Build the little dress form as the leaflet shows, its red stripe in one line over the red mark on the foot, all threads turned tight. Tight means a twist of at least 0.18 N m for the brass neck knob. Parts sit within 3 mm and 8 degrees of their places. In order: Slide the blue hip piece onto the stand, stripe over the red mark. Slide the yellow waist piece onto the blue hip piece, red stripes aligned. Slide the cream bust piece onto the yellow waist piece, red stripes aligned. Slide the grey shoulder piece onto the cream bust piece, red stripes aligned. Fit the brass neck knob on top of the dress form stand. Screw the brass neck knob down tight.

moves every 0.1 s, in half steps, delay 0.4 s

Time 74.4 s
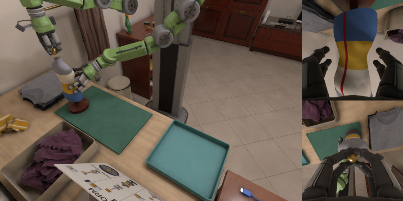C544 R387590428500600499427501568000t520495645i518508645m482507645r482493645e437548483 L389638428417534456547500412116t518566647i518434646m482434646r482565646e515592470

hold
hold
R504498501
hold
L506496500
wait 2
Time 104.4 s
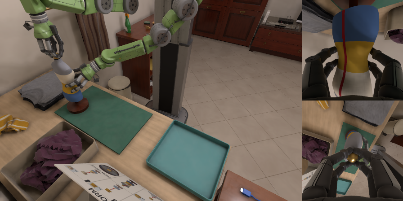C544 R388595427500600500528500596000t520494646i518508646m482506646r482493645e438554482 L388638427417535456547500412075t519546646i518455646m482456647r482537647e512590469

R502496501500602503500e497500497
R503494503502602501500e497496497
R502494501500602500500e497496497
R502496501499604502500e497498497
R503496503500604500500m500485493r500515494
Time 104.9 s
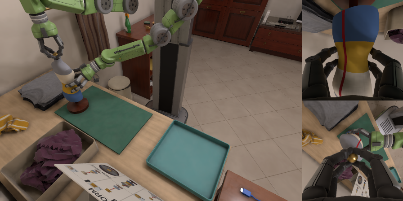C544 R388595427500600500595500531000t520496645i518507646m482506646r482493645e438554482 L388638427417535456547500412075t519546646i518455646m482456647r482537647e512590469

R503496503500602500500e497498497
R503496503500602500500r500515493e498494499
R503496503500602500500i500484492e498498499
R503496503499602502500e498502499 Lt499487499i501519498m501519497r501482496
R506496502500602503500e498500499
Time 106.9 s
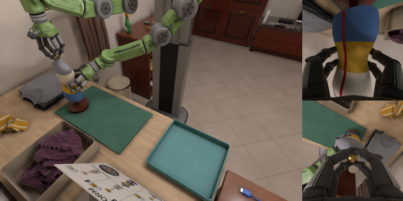C544 R387595427500600500401500513000t520497645i518508646m482506646r482493646e436559481 L388638428417535456547500412075t518546646i518455646m482456646r482537647e512589469

R504496501500488500500t499486502i500508500m500511500r500491501
R504496501500470500500t499485502i500509501m500512501r500490501
R504496501500450500500t498488502i500509501m500511501r500490501e502482501
R504498501501426498500t499496500i500504500m500504500 Le500506500
R504500501501406498500t499500500i500501500r500499500
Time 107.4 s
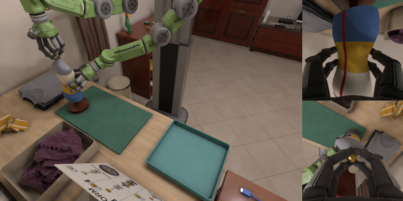C544 R387595427500600500401500510000t520496645i518509646m482507646r482492646e436559481 L388638427417535456547500412075t518546646i518455646m482456646r482537647e512589469

R504500501500398500500t500502500m500499500
R503498503500398500500
R503498503500398500500r500501500
R503498500500396500500e503474503
R503498500500396500500e500482500
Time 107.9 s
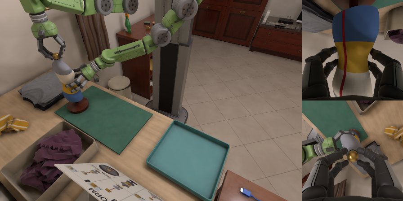C544 R388595427500600501410500456021t518481647i518518647m482518646r482481647e437555482 L388638427417535456547500412075t518546646i518455646m482456646r482537647e512590469

R504496501500398500500
R503498503500398500500e497500497
R504498501501398498500e495504496
R503498500500396500500e495504496
R502498501500396500500
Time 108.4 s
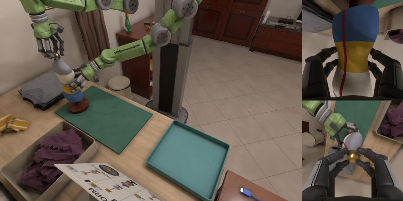C544 R388595427500600500487500401019t519483647i518518647m482518647r482482646e438550483 L388638427417535456547500412075t518546646i518455646m482456646r482537647e512590469

R503500503500398500500e498498499
R504498501500398500500e497504497
R504498501500396500500e497504497
R502498501500396500500e497500497
R502498501500396500500e497500497
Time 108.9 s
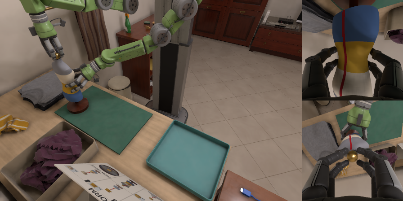C544 R388595427500600500575500434019t519483647i518518647m482518647r482482646e438549483 L388638427417535456547500412075t518546646i518455646m482456646r482537647e512590469

R504498501500396500500
R504498501500398500500e498498499
R504498501500398500500e497504497
R502498501500396500500e497506497
R502498501500396500500e497504497
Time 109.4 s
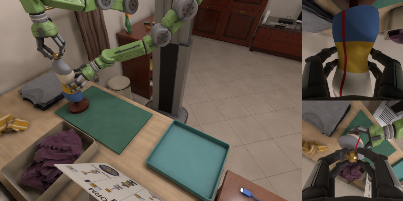C544 R387595427500600500596500526019t519483647i518518647m482518647r482482646e438550483 L388638427417535456547500412075t518546646i518455646m482456646r482537647e512590469

R503498503500398500500
R504498501500396500500e498500499
R504498501500396500500
R503498500500396500500e498502499
R502498501500396500500
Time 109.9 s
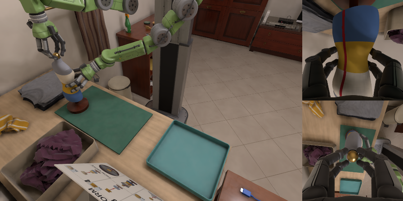C544 R387595427500600501532499595019t519483647i518518647m482518647r482482646e438550483 L388638427417535456547500412075t518546646i518455646m482456646r482537647e512591469

R503498503500400500500e498502499
R504498501500418500500 Le496492499
R504500501500440500500e498500499
R502498501500468500500
R502500501500490500500
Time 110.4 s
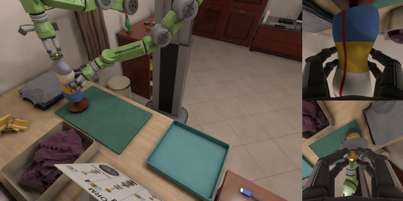C544 R388595427500600501438499579019t519483647i518518647m482518647r482482646e438549483 L388638427417535456547500412075t518546646i518455646m482456646r482537647e512591469

R503496500
R504498501
Rt500503500i500497500m500497500r500502500
R503498503500502500500t500505500i500495500m500495500r500505500
R502498501500504500500t500505500i500495500m500495500
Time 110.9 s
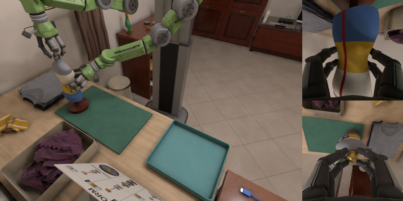C544 R388595427500600501409499542019t519483647i518518647m482518647r482482646e438549483 L388638427417535456547500412075t518546646i518455646m482456646r482537647e512590469

R503498500500504500500t500505500i500495500m500495500r500505500
R504498501500504500500t500506500i500495500m500495500r500505500
R504498501500506500500t500506500i500494500m500495500r500505500
R503498503500510500500t500506500i500499500m500500499r500505500
R503498503500514500500t500504498i500494498m500495498r500505498
R502500501500520500500t500507496i500488495m500488495r500510495
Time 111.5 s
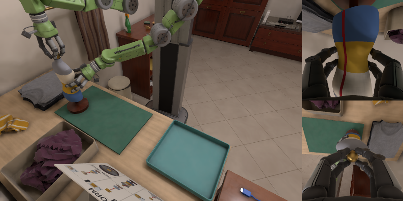C544 R387595427500600501410499544009t519488647i518513647m482513647r482487647e438549483 L388638427417535456547500412075t518546646i518455646m482456646r482537647e512590469

R502498501499534502500t500511493i500482491m500482492r500515492
R503498503499550502500t499509495i500486493m500486494r500513494 Lt501487500i499518498m499519498r499482496
R504496501500570500500t499506497i500490495m500490495r500510495
R504496501500586500500m500489496
R504496501499594502500t499507497i500489495m500489495r500511495e495510496
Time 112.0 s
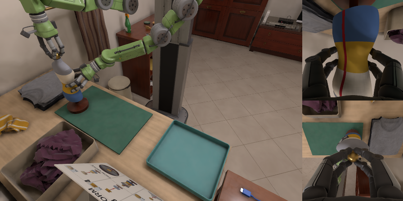C544 R388595427500600501418500557000t519493646i518509647m482510646r482491646e438550483 L388638427417535456547500412075t518546646i518455646m482456646r482537647e512590469

R504496501500596500500t499508496i500487494m500487494r500512494e497502497
R504496501500596500500t499509496i500485493m500485493r500514494
R503496500502596501500r500515493e498500496
R503496500502596501500e500494497
R504496501499598502500t499510496m500485493e498496499
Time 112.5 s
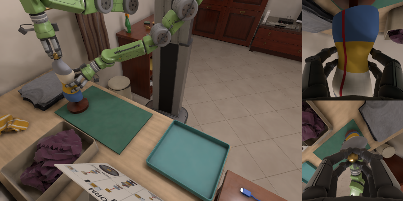C544 R388595427500600500470500595000t519494646i518508646m482508646r482492646e438553483 L388638427417535456547500412075t518546647i518455646m482456646r482537647e512590469

R504494501499598502500 Li499518498m499519498r499482496
R504494501500596500500e497496497 Li499518498m499519498r499482496
R503496500500596500500 Li499518498m499519498r499482496
R503496500499596502500t499506497i500490495m500490496r500510496e497498497 Li499518498m499519498r499482496
R504494501502596501500e498494499 Li499518498m499519498r499482496
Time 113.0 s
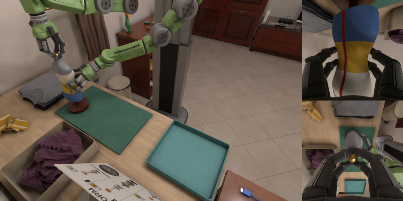C544 R388595427500600500565500576000t520495646i518508646m482508646r482492646e438554482 L388638427417535456547500412075t518546647i518455646m482456646r482537647e512590469

R504494501500596500500e497494497 Li499518498m499519498r499482496
R503496500500596500500i500489495 Li499518498m499519498r499482496
R504496501500594500500e497500497 Li499518498m499519498r499482496
R504494501500580500500 Li499518498m499519498r499482496
R503494503500564500500t499508496i500489495m500488495r500511495e498492499 Li499518498m499519498r499482496
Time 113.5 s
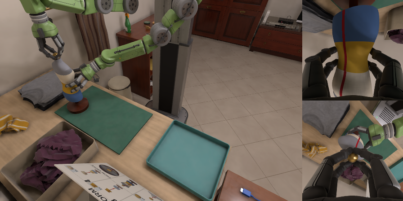C544 R388595427500600501600500505000t520494646i518508646m482507646r482492646e438554482 L388638427417535456547500412075t518546647i518455646m482456646r482537647e512589469

R503496503500558500500t499509496i500487494m500487494r500512494 Li499518498m499519498r499482496e500506500
R504494501502556501500t499511495i500486493m500485493r500514493e497498497 Li499518498m499519498r499482496
R504494501502556501500i500485493m500484493r500514493e498496496 Li499518498m499519498r499482496
R504494501499552502500 Li499518498m499519498r499482496
R503494503499540502500 Li499518498m499519498r499482496
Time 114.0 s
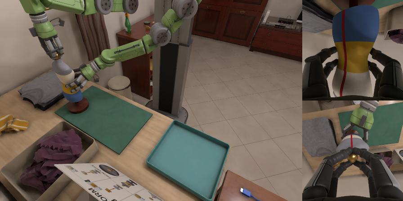C544 R388595427500600500570500429000t520494646i518507646m482508646r482494646e437554482 L388638427417535456547500412075t518546647i518455646m482456646r482537647e512590469

R503494503500526500500t499511495e497494497 Li499518498m499519498r499482496
R503494503500520500500 Li499519498m499519498r499482496
R503494503500520500500 Li499519499m499519498r499482496
R503492503500520500500e497494497 Li499519499m499519498r499482496
R504492501500520500500e497494497 Li499519499m499519498r499482496
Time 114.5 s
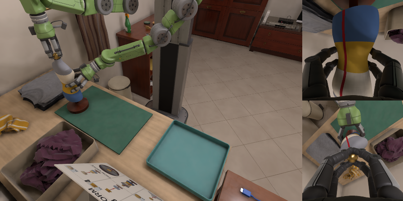C544 R388595427500600501533501406000t520497645i518503645m482507646r482495645e438554482 L388638428417535456547500412075t518546647i518455646m482456646r482537647e512590469

R504494501500520500500e497498497 Li499519498m499519498r499482496
R504494501500520500500 Li499519498m499519498r499482496
R503492503500520500500 Li499519498m499519498r499482496
R503492503500518500500 Li499519499m499519498r499482496
R504492501500520500500e498492499 Li499519499m499519498r499482496
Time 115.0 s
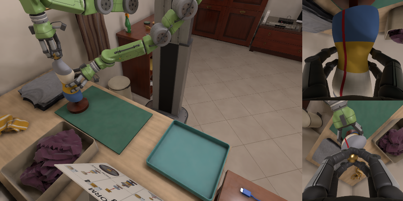C544 R387595427500600501517501402000t520497645i518503645m482507646r482495645e438554482 L388638428417535456547500412075t518546647i518455646m482456646r482537647e512590469

R504492501500520500500e500490500 Li499519499m499519498r499482496
R505494504500520500500e498496499 Li499519498m499519498r499482496
R505492504500520500500 Li499519498m499519498r499482496
R504498501500494500500 L504496501500500500500i499519499m499519498r499482496
Li499519499m499519498r499482496
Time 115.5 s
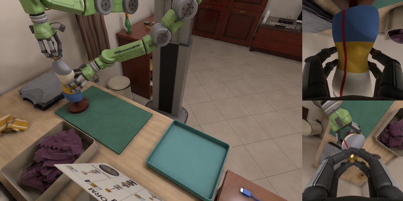C544 R387595427500600501500501400000t520497645i518503645m482507646r482495645e437554482 L388638427417535456547500412075t518546647i518455646m482456646r482537647e512590469

Li499518499m499519498r499481496
R504498501500502500500 Li499519498m499519498r499482496
Ri500487493m500484492r500514493 Li499519498m499519498r499482496
R504496501500504500500 Li499519498m499519498r499482496
R504496501500514500500 Li499519499m499519498r499481496
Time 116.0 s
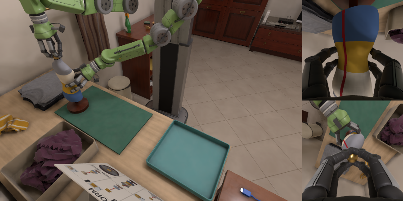C544 R387595427500600501496501400000t520497645i518503645m482506646r482495645e437554482 L388638428417535457546499411075t518546647i518455646m482456646r482537647e512590469

R504496501500522500500 Li499519499m499519498r499481496
R504496501500526500500e498496499 Li499519499m499519498r499481496
R504496501500524500500t498509495 Li499519498m499519498r499482496
R504496501500514500500 Li499519498m499519498r499482496
Li499519499m499519498r499482496
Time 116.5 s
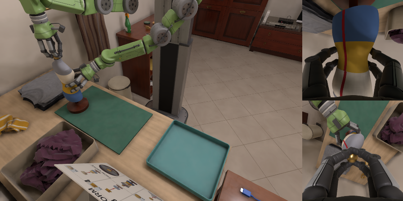C544 R387595427500600500492500400000t520497645i518503645m482506646r482495645e437554482 L388638428417535457546499411075t518546647i518455646m482456646r482537647e512590469

Li499519499m499519498r499481496
Li499518499m499519498r499481496
R504496501500500500500t499508496i500490494m500485493r500512494 Li499519499m499519498r499481496
R504496501500494500500t499498499i500501498m500496497r500501498 Li499519499m499519498r499481496
R504496501498486499500t499483501i500517501m500513500r500485501 Li499519499m499519498r499481496
R504496501498486499500t499476502i500526502m500522501r500476502 Li499519498m499519498r499481496
R506494502500488500500t499475502i500528503m500523502r500474503 Li499519498m499519498r499481496
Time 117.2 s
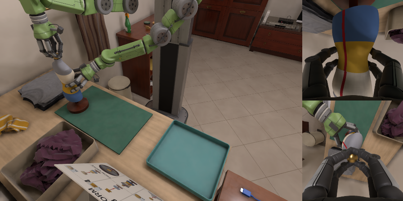C544 R387596427500600501478501403000t520497645i518502645m482506646r482496645e437554482 L388638428417535457546499411075t518546647i518455646m482456646r482537647e512589469

R506496502500492500500t499487500i500520501m500514501r500479501 Li499519499m499519498r499481496
R503498503500494500500t499496500i500507500m500505500r500493500 Li499519499m499519498r499481496
R502500501500496500500t499501500i500501500r500500499 Li499519499m499519498r499481496
R502500501500496500500i500498500r500503500 Li499519498m499519498r499481496
Rt500501500 Li499519498m499519498r499481496
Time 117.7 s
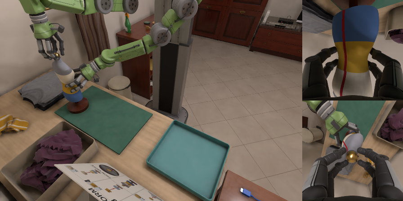C544 R388595427500600500489500401039t519471647i518527647m482527647r482473647e438554482 L388638428417535457546499411075t518546647i518455646m482456646r482537647e511589469

Li499519498m499519498r499481496
Li499519498m499519498r499481496
Li499519499m499519498r499481496
R503492503t500496500i500503500m500504500r500496500 Lt500491500i499512500m499512499r499488498
R505476504499500502500t500491500i500508500m500509500r500491500 Lt500498500i500503500m500503500r500497500
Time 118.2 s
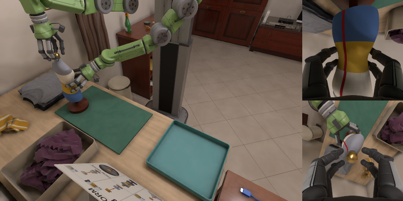C544 R388595427500600500492500400043t518471647i518530647m482529647r482471646e437553482 L388638428417535457546499411075t518546647i518455646m482456646r482537647e511589469

R505462504497500503500i500508500 Lt500501500i500499500m500499500r500501500
R501454508497500503500 L506496502t500501500i500499500m500499500r500501500
R490456518496500505500 Lt500502500i500498500m500498500r500502500
R471468533493500505500e492484519 Lt500502500i500498500m500498500r500502500
R453480549492500506500 L510494503t500507500i500493500m500493500r500509500
R443488557493500508500 L521488510t500511500i500489500m500489500r500519500
R441492560493500508500 L533482517t500514500i500485500m500485500r500522499
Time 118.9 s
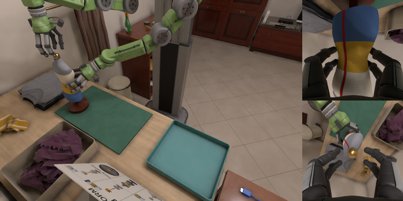C544 R387588428499600499492499400058t518463647i518537647m482537647r482463646e438550483 L388638428417535456546500411079t518548647i518453646m482454646r482539647e512589469

R444492560493500508500 L546478523t500514500i500485500m500484500r500520499
R450492552493500508500 L556474527t500508500i500491500
R463494540493500508500 L560472528i500496500
R477496527 L560474528m500499500
R490496512 L559474527
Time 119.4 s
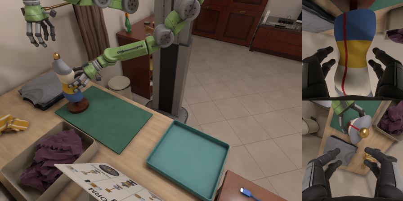C544 R372583442492599491493491401059t518462647i518538647m482538647r482462646e433550492 L393636430417535456546500411108t518563647i518439647m482440647r482560647e521594471

L556474527
L555476528
R504500501 L553478527
L541482520
L528488513
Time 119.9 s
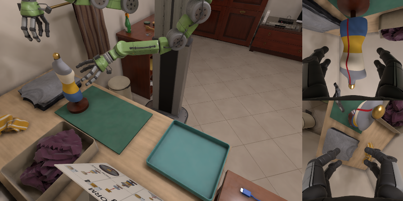C544 R364582449489599487493487401059t518462647i518538647m482538647r482462646e431551495 L407630438417535456546500411120t518568647i518432647m482432647r482568647e536599475

L513494506
hold
hold
hold
hold
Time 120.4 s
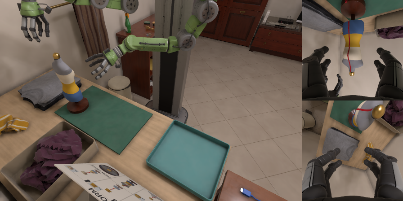C544 R364582449489599488493487401059t518462647i518538647m482538647r482462646e431551495 L419625444417535456546500411120t518568647i518432647m482432647r482568647e548601477

hold
hold
hold
hold
L502498501
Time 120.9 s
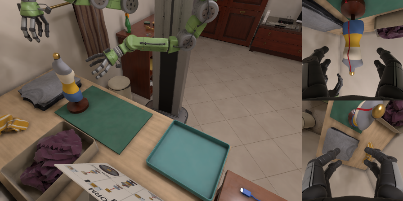C544 R363582449489599488493487401059t518462647i518538647m482538647r482462646e431551495 L419625444417535456547500411120t518568647i518432647m482432647r482568647e548601477

hold
hold
hold
hold
hold
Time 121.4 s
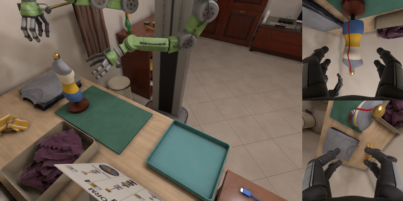C544 R364582449489599488493487401059t518462647i518538647m482538647r482462646e431551495 L419625444417535456547500411120t518568647i518432647m482432647r482568647e548601477

done
